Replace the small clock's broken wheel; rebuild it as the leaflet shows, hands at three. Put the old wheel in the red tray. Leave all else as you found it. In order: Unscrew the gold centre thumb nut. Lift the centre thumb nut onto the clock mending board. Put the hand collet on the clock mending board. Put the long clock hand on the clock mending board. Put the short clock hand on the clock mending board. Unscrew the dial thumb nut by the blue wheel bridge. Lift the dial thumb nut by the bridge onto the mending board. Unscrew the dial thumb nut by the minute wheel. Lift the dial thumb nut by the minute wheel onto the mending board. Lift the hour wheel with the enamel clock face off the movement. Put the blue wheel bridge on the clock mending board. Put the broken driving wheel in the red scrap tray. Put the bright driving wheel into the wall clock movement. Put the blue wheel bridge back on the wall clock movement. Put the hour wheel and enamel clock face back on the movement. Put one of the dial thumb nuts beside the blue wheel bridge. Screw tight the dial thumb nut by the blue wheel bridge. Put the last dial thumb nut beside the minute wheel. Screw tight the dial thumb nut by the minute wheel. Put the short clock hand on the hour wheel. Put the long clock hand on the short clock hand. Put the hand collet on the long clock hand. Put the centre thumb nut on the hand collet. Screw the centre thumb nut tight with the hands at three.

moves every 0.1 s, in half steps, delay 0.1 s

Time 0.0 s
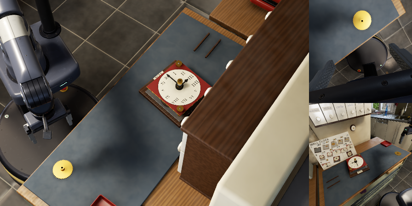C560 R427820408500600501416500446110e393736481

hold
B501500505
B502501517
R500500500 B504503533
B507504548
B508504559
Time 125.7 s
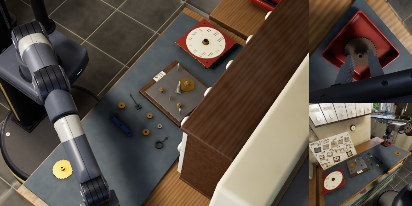C560 R466859355500600501409500458029e431781428

R445480558500486500500
R435492571500484500500
R431496575500484500500
R428498575500484500500
R428498575500484500500
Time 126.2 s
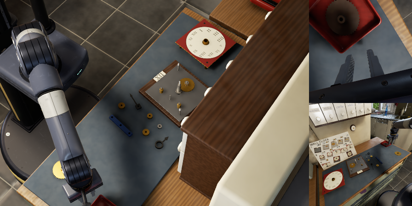C560 R453854368500600500415500447029e421761441

R431498575501484501500
R433500574501486501500
R435504568500486500500
R453512549500484500500
R472520531501484501500
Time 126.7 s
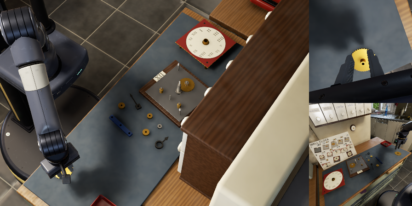C560 R433855389501600500425500434029e411747455

R488514513
hold
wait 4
R500500500
hold
R500500500
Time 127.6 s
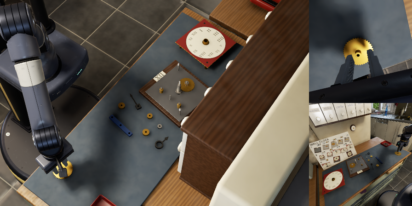C560 R429858393500600501429500429029e410746456

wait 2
R502512507
R502524513
R501528511
R500526506
R501516501
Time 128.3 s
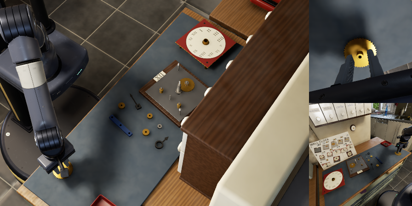C560 R429861395500600501429500429029e411747454

R500504500
hold
R499498501500498500481
hold
hold
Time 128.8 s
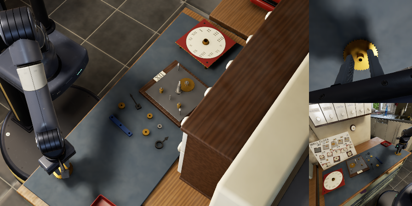C560 R429864395500600501430500429025e411748453

hold
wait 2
R499496501500500500495
R499478501500500500504
R500462500
R500470500
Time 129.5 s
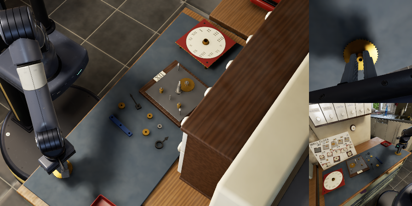C560 R429864395500600501430500429013e411747454

R499488501
hold
hold
R500498500
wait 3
R503474503
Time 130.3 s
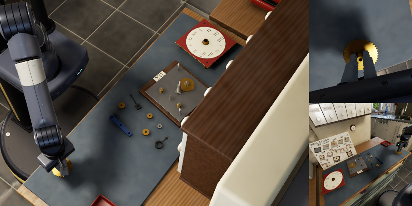C560 R429859395500600501430500429013e410746456

R509446508
R529426524500498500500
R553424540
R576442556500498500500
R589466565
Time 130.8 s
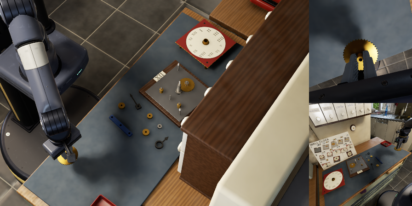C560 R436845400500600501431500428013e410741466

R598486571501498499500
R598496571
R600500575501498499500
R597500572
R601500573500498497500
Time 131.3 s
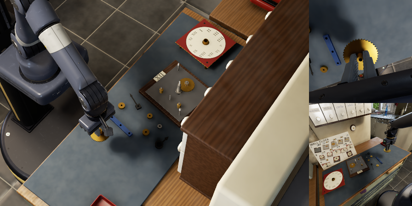C560 R464840421499600501432500427013e417739475

R601500573
R597500572501498499500
R598498571
R598500571500498500500
R598500571
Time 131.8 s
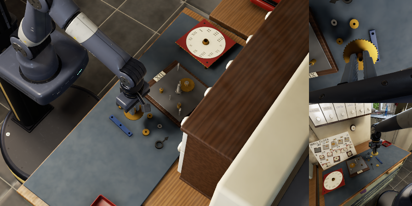C560 R489840439500600500433500426013e428741480

R598500571501498499500
R595500571
R588506564501498499500
R573512553
R544528532501498499500
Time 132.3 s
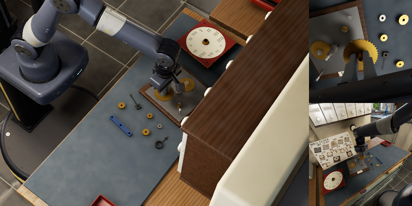C560 R517841459499600500434500425013e443748484

R513540512
R499540501
R496532499
R497518497
hold
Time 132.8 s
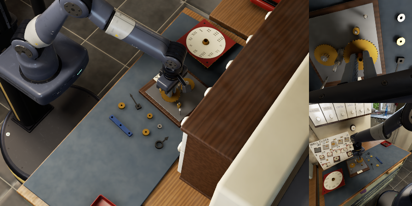C560 R521850462500600501435501424013e450752484

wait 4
R496496499
hold
hold
hold
R497500500
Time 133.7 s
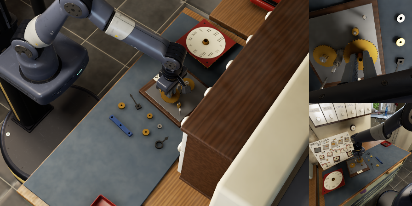C560 R521851462500600501435501424013e450752484

R496502502
R497504503
R499502501
R499504499
R499506499
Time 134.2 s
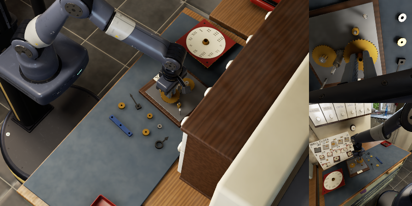C560 R521852462500600501435501424013e450753484

R497506500
R497506500
R497508500
R497508500
R497508500
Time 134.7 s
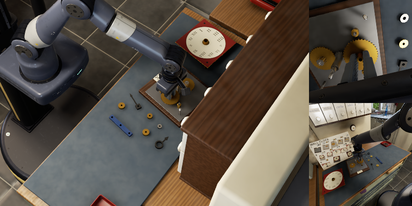C560 R521855462500600501435501424013e451753484

R497508500
R497508500
R497506500
R497506500
R497508500
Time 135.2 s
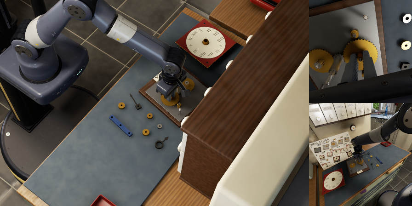C560 R521857462500600501435501424013e452754483

R497508500
R497504500
hold
R497500500
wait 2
R497500500500500500516
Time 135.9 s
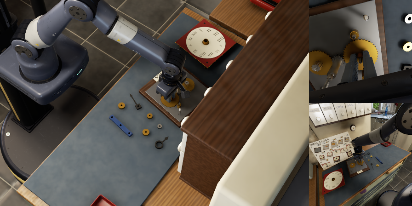C560 R521859462500600501435500424013e453755483

hold
hold
hold
hold
hold
R497478500
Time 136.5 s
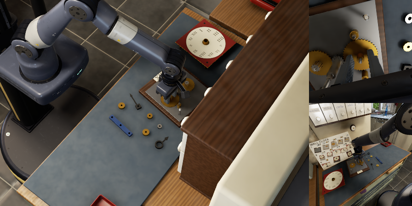C560 R521859462500600501435500424029e453755483

R497456500
R496446499
R488450495
R462464479500502500500
R432480462500504500500
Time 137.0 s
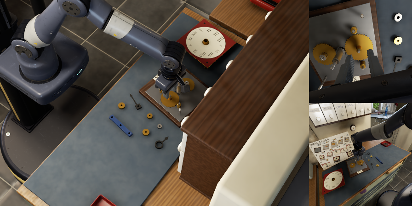C560 R520849462500600501435500424029e449751484

R416490453
R411496452500502500500
R410500450
R410500450500504500500
R410504450
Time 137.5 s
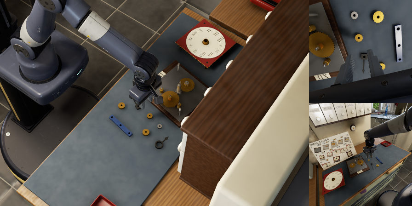C560 R497847448500600501433501426029e435744482

R414512452499502501500
R426534459499502501500
R440552467499504501500
R464552480
R485540492500502500500
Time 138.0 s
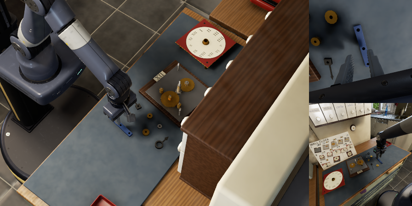C560 R477856437500600501431501428029e427742477

R496522499
hold
R499500501
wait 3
R500498500
R501500499
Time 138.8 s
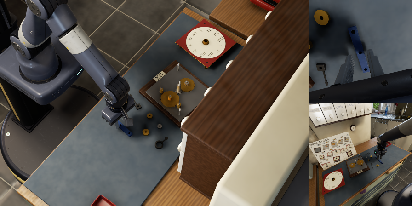C560 R476860437500600501430501429029e429743475

R500500500
hold
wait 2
R500510500
R500522500
R497524500
